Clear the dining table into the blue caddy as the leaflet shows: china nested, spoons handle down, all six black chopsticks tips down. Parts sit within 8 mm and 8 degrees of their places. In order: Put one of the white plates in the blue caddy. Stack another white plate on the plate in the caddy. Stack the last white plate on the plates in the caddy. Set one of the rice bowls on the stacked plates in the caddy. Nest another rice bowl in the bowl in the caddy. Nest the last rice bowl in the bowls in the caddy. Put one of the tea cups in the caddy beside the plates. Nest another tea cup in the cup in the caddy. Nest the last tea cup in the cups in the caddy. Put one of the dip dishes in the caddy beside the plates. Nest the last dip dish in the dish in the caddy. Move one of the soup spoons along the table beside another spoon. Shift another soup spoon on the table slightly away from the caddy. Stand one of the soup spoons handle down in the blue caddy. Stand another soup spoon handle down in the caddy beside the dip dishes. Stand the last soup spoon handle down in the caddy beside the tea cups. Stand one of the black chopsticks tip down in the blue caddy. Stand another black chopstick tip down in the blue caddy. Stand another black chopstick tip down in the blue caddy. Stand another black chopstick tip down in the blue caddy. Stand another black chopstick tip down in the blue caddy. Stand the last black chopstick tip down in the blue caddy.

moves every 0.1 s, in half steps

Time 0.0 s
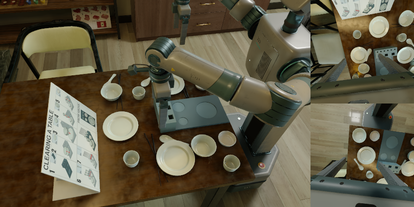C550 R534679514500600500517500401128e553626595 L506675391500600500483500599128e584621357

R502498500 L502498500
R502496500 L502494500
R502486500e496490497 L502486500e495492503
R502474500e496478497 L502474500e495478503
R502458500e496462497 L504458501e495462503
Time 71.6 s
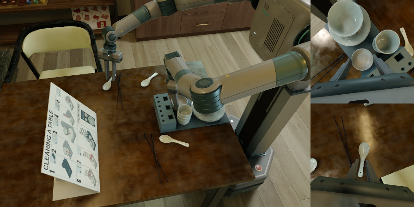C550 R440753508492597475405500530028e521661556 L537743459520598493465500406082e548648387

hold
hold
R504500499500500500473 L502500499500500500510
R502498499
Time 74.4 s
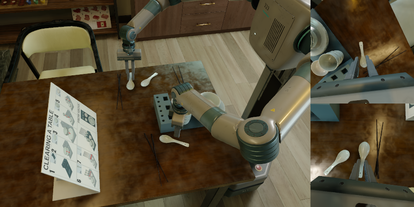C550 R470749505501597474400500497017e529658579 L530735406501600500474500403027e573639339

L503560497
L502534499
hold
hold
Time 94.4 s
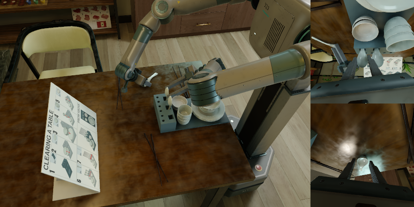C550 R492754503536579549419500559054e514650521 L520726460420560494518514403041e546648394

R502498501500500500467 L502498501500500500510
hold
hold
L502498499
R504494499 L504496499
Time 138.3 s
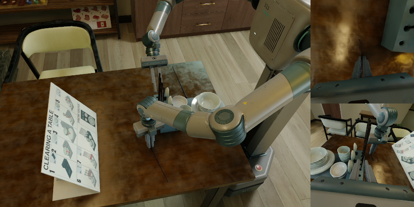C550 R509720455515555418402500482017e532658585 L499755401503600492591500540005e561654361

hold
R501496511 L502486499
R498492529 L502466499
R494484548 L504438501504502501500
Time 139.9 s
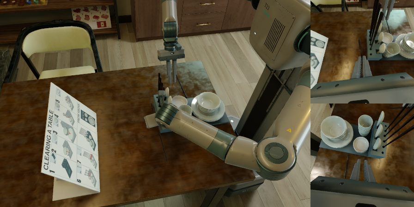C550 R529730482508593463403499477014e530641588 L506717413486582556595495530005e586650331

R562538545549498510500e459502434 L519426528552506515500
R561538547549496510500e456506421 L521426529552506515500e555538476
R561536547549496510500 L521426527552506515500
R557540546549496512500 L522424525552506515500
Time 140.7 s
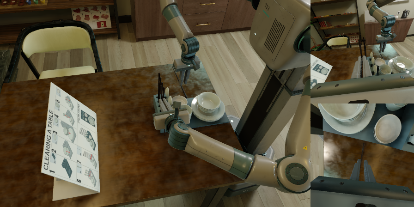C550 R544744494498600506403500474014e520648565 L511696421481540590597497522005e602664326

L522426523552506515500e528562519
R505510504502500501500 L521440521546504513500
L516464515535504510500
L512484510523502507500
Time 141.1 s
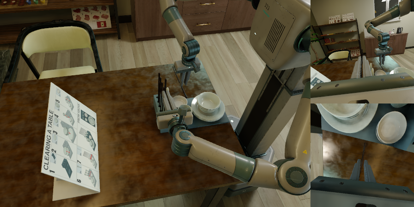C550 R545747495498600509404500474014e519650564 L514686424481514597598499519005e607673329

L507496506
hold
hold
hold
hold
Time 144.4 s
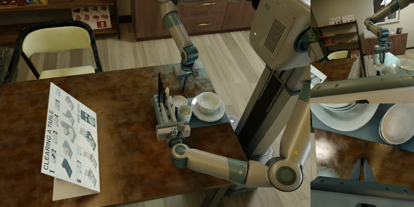C550 R545756495498600509403500474014e521655563 L514706425482510598598500518017e608685336

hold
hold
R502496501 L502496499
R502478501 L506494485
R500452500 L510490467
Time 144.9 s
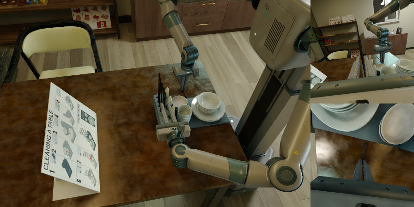C550 R545755495498600508403500474005e521654563 L515705424482510598598500518017e608685336

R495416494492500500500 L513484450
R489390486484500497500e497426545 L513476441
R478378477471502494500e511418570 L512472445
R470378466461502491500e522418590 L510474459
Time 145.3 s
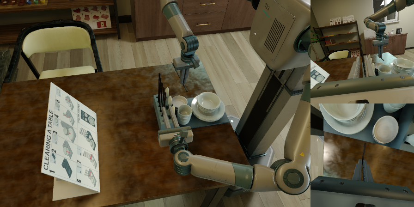C550 R543740493499600501403499474006e520645569 L516703415481510598598500519017e611682332

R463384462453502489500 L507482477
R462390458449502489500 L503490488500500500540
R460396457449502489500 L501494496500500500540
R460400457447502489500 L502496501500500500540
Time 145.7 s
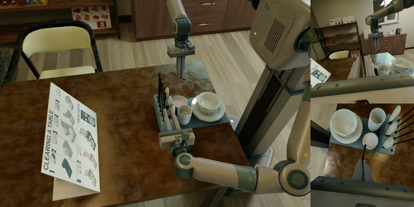C550 R538725487504598479403499475005e526635584 L517701412482510598598500519017e612681331

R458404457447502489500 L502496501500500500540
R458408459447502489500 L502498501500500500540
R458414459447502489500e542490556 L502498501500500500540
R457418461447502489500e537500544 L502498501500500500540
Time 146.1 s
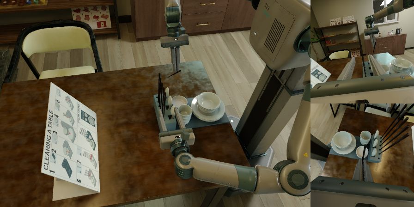C550 R531710481511588453403499476005e534632596 L517700412482510598598500519056e612681331

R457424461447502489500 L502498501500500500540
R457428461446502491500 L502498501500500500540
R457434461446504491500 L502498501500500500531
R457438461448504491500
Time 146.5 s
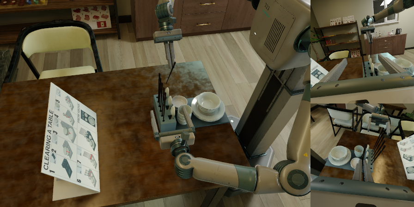C550 R525698474516570430403499477005e539635601 L517700412482510598598500519123e612681331

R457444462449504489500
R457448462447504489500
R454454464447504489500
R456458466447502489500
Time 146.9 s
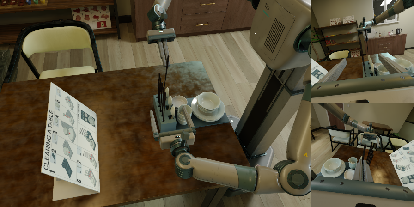C550 R518689468518547414402499479005e541645602 L517700412482510598598500519128e612681331

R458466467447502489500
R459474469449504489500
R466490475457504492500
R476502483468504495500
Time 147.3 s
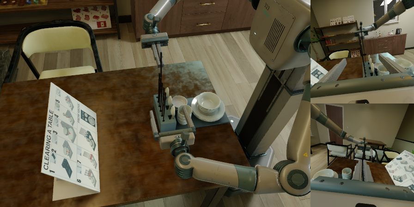C550 R510685463519521404402500480005e544661598 L517700412482510598598500519128e612681331

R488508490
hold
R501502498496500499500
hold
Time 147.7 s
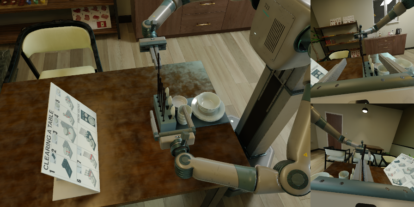C550 R508686461518510402402500482005e545667596 L517700412482510598598500519128e612681331

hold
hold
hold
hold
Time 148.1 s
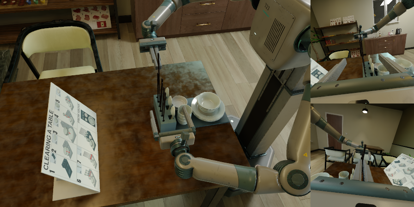C550 R508686461518510402402500482005e545667595 L517700412482510598598500519128e612681331

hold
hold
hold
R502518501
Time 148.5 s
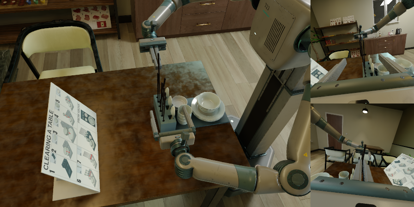C550 R508686461518510402402500481005e545667595 L517700412482510598598500519128e612681331

R502538501
R502560501
R502570501e506536481
R502570501e506534481
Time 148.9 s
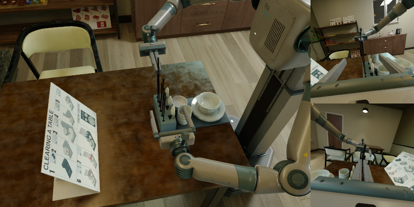C550 R508693461519509402402500481005e546672594 L517700412482510598598500519128e612681331

R502570501e506530481
R502576499e503526482 L501500498
R502564494e503522484
R501528496e500510492
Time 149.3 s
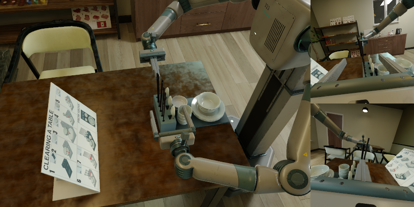C550 R507703461519509402402500481000e547676591 L517701412482510598598500519128e612681331

hold
R505504504
hold
hold
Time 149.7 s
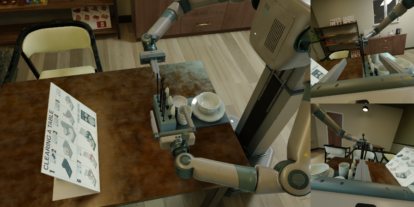C550 R508705461518509402402500481000e548677591 L517700412482510598598500519128e613681331

hold
R507490496500512500510
R512482493499524502512
R519476491499538502500
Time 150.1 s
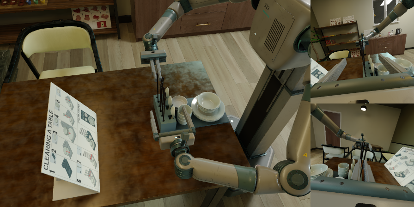C550 R508705460516510402401500484011e549677593 L517701412482510598598500519128e612681331

R522470490499544504506
R522468488497548503500
R523466486497550503500
R522468483497550503500
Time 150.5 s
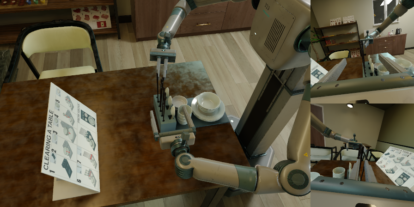C550 R511700458489509401401498511018e557678599 L517700412482510598598500519128e612681331

R520466481497550503500
R519466478498550501500
R519466476498550501500
R516470482499544502500
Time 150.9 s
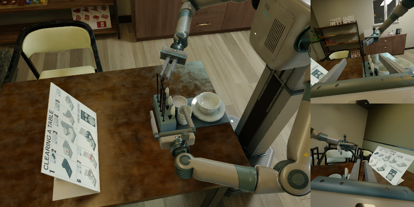C550 R514695455462508408407497538018e560681599 L517700412482510598598500519128e612681331

R515478486499536502500
hold
hold
hold
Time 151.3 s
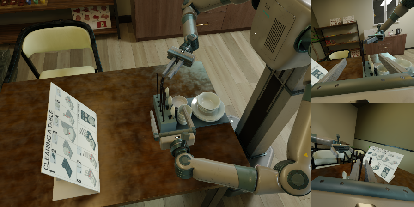C550 R516692453449507415414497551018e560686595 L517700412482510598598500519128e612681331

R502496501500502500500
hold
hold
R502498501
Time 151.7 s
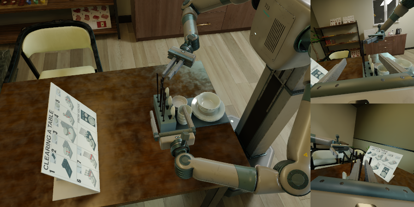C550 R516692453448507415415497552018e560686595 L517700412482510598598500519128e612681331

R500498500
R496500493
R492500483
R488500476
R485500473
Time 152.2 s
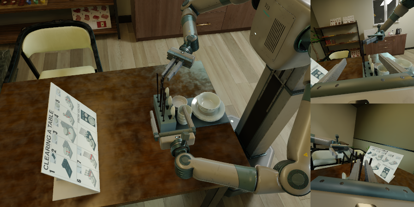C550 R515692451448507415415497552018e558687592 L517700412482510598598500519128e612681331

R485500473
R486500475
hold
hold
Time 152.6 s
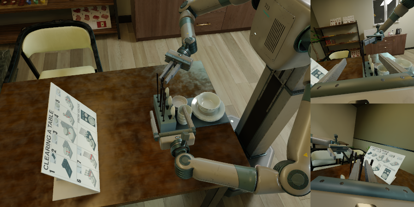C550 R512693446448507415415497552018e555688588 L517700412482510598598500519128e612681331

R501498498
hold
R502498501500500500482
hold
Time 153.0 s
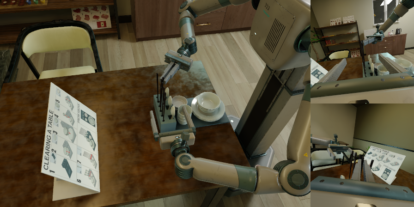C550 R512693446448508415415497552008e555688588 L517700412482510598598500519128e612681331

hold
hold
R502494501
R502480501
R504460501
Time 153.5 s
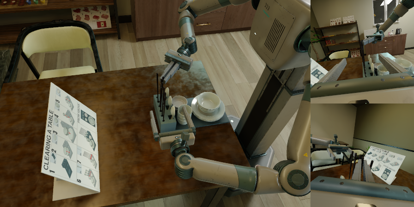C550 R512691446448508415415497552008e555688588 L517700412482510598598500519128e612681331

R506442502
R506432502
R506424502
R504422501
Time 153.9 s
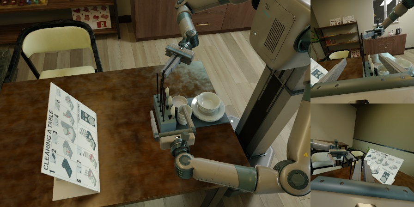C550 R513681446448508415415497552008e550682588 L517700412482510598598500519128e612681331

R506424502499498502500
R505432504499494502500
R507450512500484500500
R506470521501472498500
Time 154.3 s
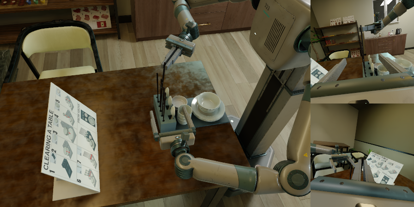C550 R513672446450507414413496550008e545674589 L517700412482510598598500519128e612681331

R508486529501460498500
R506492535501452498500
R504496537501450498500
R500498537501450496500
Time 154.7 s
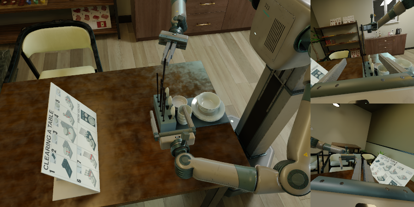C550 R514670451472508404404497528008e545661599 L517700412482510598598500519128e612681331

R490502535501450496500
R484504533501452496500
R480508532501454498500
R478508531502456499500
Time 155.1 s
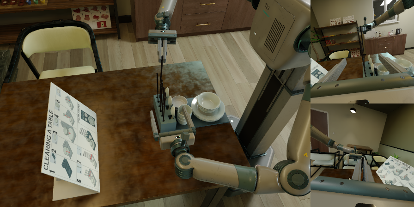C550 R511671457501508400400499499008e542649601 L517701412482510598598500519128e612681331

R481508528502460499500e464464473
R485506523502468499500e467474472
R492504514502478501500e477486479
Re486492485
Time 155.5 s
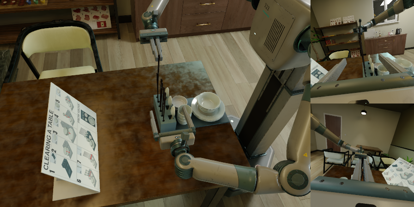C550 R508673460517509402402500482008e538644598 L517701412482510598598500519128e612681331

R501500502500496500500
hold
hold
hold
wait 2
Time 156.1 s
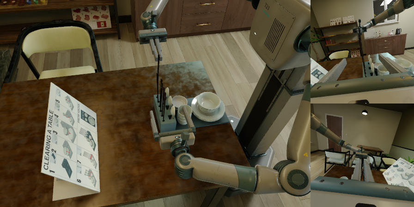C550 R508673460518509402402500482008e537644597 L517700412482510598598500519128e612681331

R502498499
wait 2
R502518499
R502538501
R504560501
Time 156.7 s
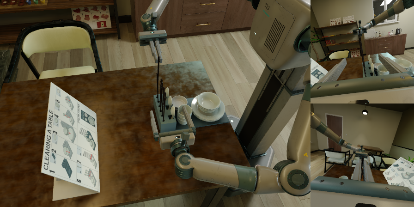C550 R508676460518509402402500481008e537646597 L517700412482510598598500519128e612681331

R504572501
R502574501
R502566501
R502554501502500501500e496526484
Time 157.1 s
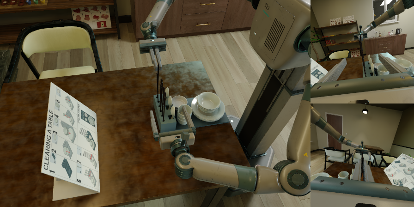C550 R508686460518509402402500481008e538653595 L517700412482510598598500519128e612681331

R502544501e496518486
R502528501
hold
hold
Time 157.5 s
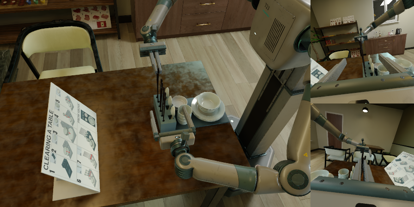C550 R508692460518510402402500481008e538655594 L517700412482510598598500519128e613681331

R504500501500500500510
R504500501500500500509
hold
R502498501
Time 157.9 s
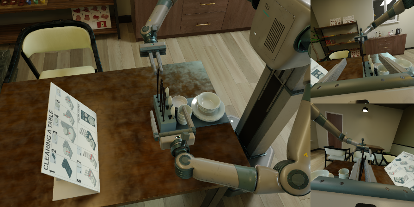C550 R508692460519510402402500481017e538655594 L517700412482510598598500519128e613681331

R501498502
R497494516
R494490534
R493482552
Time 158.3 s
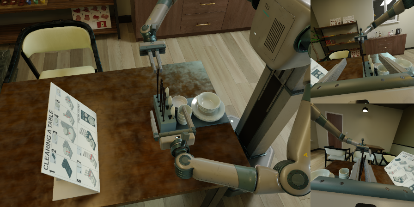C550 R508692462518510402402500481017e538654595 L517701412482510598598500519128e612681331

R492476562
R494474557
R493474544
R497482526
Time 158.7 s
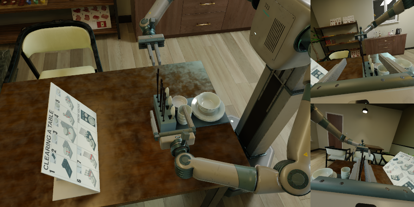C550 R506688471518510402402500482017e542651600 L517700412482510598598500519128e612681331

R499488512500500500540
R501494502500500500540
R502496501500500500540
R504498501500500500540
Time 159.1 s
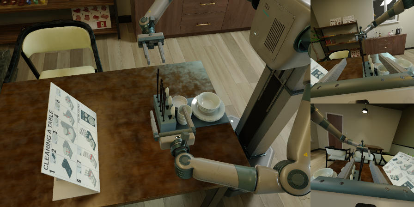C550 R506687472518510402402500482074e542650601 L517700412482510598598500519128e612681331

R504498501500500500540
R504498501500500500540
hold
hold
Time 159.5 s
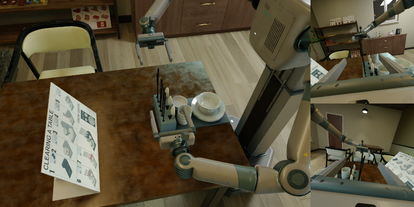C550 R506687472518510402402500482128e542650601 L517700412482510598598500519128e612681331

hold
hold
hold
hold
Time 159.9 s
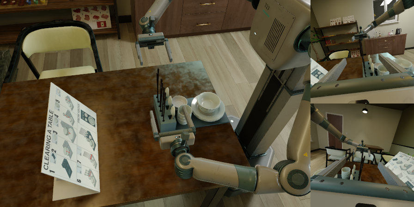C550 R506687472518510402402500482128e542650601 L517700412482510598598500519128e612681331

hold
hold
hold
hold
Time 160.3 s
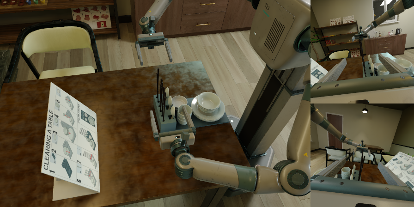C550 R506687472518510402402500482128e542650601 L517700412482510598598500519128e612681331

done
